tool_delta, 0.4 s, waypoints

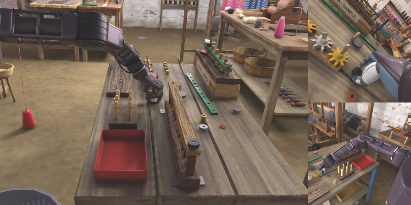R 20 467 990, 0 100 0, 100 0 6, 12, tips 12 22 104, 13 57 105, 6 38 53, -9 36 47, -18 35 43. Base. Camera 482, 2 43 90, 100 -5 0

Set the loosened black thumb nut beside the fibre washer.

R500500500500500500509t500492500i500508500m500500502r500499502l501499501 B500500500
